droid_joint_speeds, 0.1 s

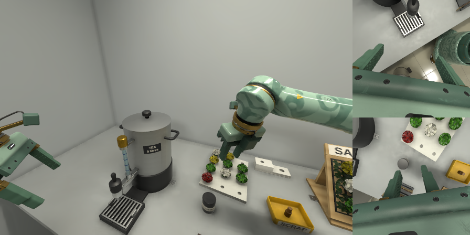R joints 132 67 -99 120 -121 110 -158, 493 -312 991, 27 -2 -96, -8 -100 0, 41. L joints 96 44 -57 93 141 -118 5, 561 184 996, 3 -44 -90, -100 -7 0, 110. Torso joints 201. Base. Head -20 23. Camera 217 -31 1270, 86 -31 -39, -34 -94 0

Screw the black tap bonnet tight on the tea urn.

[0.00, 0.00, 0.00, 0.00, 0.00, 0.00, 0.00, 0.63, 0.06, 0.11, 0.01, -0.21, 0.16, -0.17, -0.16, 0.00, 0.000, 0.000, 0.000, 0.00, 0.00, 0.00]
